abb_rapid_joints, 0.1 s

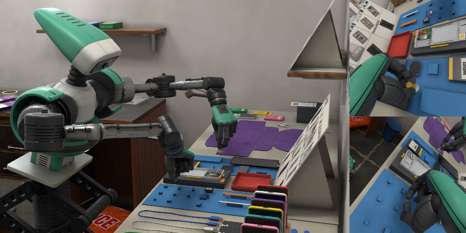R joints 125 60 -111 109 127 -57 -54, 487 -137 42, 1 1 -100, 0 100 1, 0, tips 17 35 107, 18 56 108, 7 44 68, -10 41 60, -21 40 55. L joints 96 59 -71 104 96 -65 -13, 562 163 74, 0 0 -100, -56 83 0, 5, tips 14 -36 125, 24 -55 126, 6 -56 125, -10 -42 58, -21 -41 52. Torso joints 131. Base. Camera 907 -1483 614, -29 92 -25, 96 29 -2
T_ROB_R: MoveAbsJ [125.3,59.7,-111.3,108.5,127.0,-57.0,-54.0], vmax, fine, tool0;
T_ROB_R: g_MoveTo 0.0;
T_ROB_R: Set_thumb [17.4,35.0,106.6];
T_ROB_R: Set_index [18.5,55.9,108.4];
T_ROB_R: Set_middle [6.6,43.6,67.8];
T_ROB_R: Set_ring [-9.7,40.6,60.2];
T_ROB_R: Set_little [-21.2,40.0,54.6];
T_ROB_L: MoveAbsJ [96.2,59.5,-71.4,104.0,95.6,-64.8,-13.2], vmax, fine, tool0;
T_ROB_L: g_MoveTo 4.9;
T_ROB_L: Set_thumb [14.2,-35.6,125.1];
T_ROB_L: Set_index [24.0,-54.9,126.1];
T_ROB_L: Set_middle [5.9,-56.3,125.5];
T_ROB_L: Set_ring [-10.3,-42.2,57.6];
T_ROB_L: Set_little [-21.5,-41.2,52.2];
Set_torso [130.6];
Set_base [0.0,0.0,0.0];

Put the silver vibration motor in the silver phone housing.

T_ROB_R: MoveAbsJ [126.2,55.0,-112.0,110.8,126.8,-52.1,-48.8], vmax, fine, tool0;
T_ROB_R: Set_thumb [17.5,38.0,105.4];
T_ROB_R: Set_index [18.6,53.7,106.8];
T_ROB_R: Set_middle [6.5,43.6,67.7];
T_ROB_R: Set_ring [-9.8,40.8,59.9];
T_ROB_R: Set_little [-20.4,39.5,54.9];
T_ROB_L: MoveAbsJ [96.0,59.5,-71.5,103.9,95.6,-64.6,-13.3], vmax, fine, tool0;
T_ROB_L: g_MoveTo 0.0;
T_ROB_L: Set_thumb [15.0,-44.7,122.7];
T_ROB_L: Set_index [23.0,-50.4,124.7];
T_ROB_L: Set_middle [5.9,-51.9,123.6];
T_ROB_L: Set_ring [-10.5,-42.1,57.4];
T_ROB_L: Set_little [-20.9,-41.3,52.3];
Set_torso [132.0];
Set_base [-0.1,0.0,0.0];
